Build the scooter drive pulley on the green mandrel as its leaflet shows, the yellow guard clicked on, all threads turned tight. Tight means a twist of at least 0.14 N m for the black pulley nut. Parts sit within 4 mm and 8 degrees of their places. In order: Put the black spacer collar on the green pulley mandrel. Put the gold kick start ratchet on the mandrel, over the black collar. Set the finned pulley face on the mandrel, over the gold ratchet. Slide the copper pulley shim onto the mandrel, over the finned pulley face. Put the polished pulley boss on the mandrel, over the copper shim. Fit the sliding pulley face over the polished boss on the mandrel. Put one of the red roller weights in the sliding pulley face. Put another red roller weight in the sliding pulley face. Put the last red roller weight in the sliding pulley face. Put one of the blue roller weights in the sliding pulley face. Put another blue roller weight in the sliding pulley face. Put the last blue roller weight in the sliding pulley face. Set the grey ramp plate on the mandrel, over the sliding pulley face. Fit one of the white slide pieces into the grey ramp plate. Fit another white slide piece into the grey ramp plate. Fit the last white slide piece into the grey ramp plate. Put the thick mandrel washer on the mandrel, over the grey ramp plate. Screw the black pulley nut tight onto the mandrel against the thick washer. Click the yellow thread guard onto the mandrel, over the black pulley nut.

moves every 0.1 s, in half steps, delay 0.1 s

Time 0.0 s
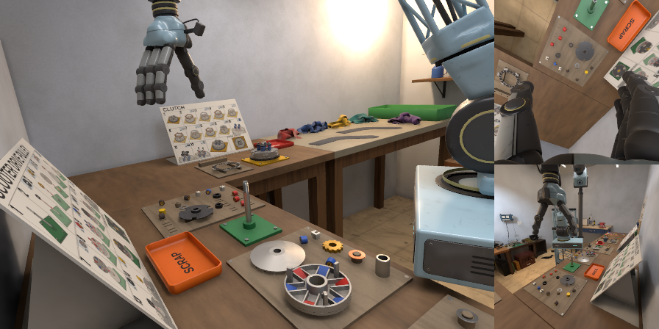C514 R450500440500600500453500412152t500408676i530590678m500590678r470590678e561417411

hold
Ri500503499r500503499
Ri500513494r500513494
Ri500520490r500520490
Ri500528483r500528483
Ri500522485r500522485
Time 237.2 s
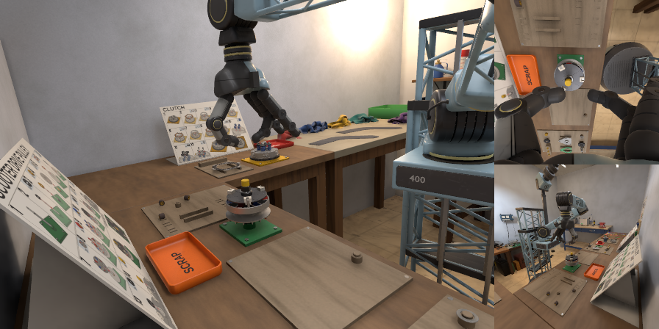C514 R492529418500600499585500553036t500469658i530622659m500529660r470623658e576466341

R522464604e462460553
R519468593e465466548
R514476569e474478537
R509484545e483486524
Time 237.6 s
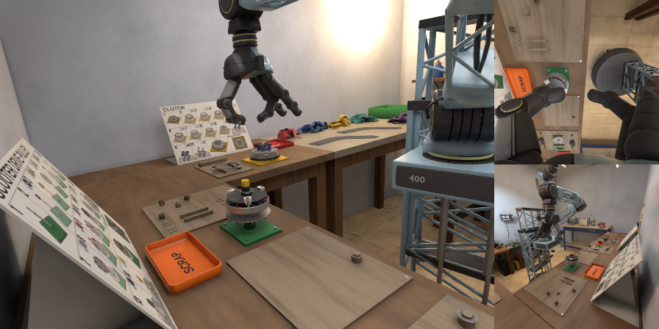C514 R496522439500600499585501553036t500469658i530622659m500529660r470625657e569458351

R504492522e491494511
Re496500502
hold
hold
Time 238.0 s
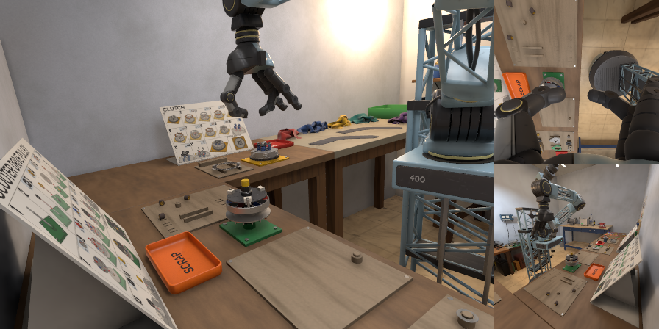C514 R497520443500600499585500553036t500469658i530622659m500529660r470625657e568458352

hold
hold
hold
hold
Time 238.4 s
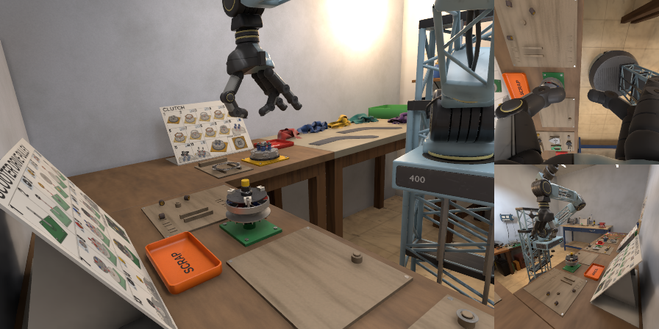C514 R497520443500600499585500553036t500469658i530622659m500529660r470625657e568458352

hold
hold
hold
hold
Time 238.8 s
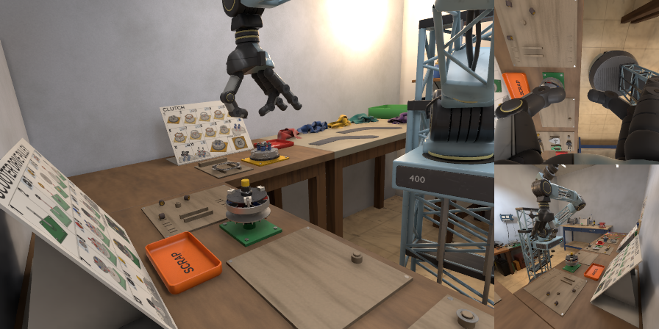C514 R497520443500600499585500553036t500469658i530622659m500529660r470625657e568458352

done
